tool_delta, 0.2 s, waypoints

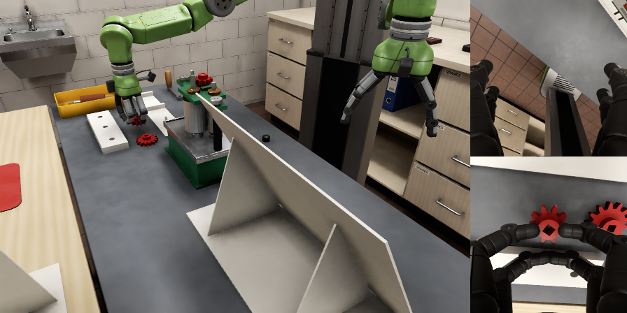R -312 459 959, 0 100 0, 59 0 -81, 18, tips 19 -16 131, 18 18 130, -18 5 130, -18 -5 130. L 283 285 598, 0 100 0, -93 0 37, 126, tips 18 74 147, 18 -74 147, -18 -74 147, -18 74 147. Base. Camera 1345, 0 52 85, 100 1 0

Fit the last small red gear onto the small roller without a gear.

R508529455500500481485t499512493i500483490m500482488r500518488 L499499500500500500500 B500500500
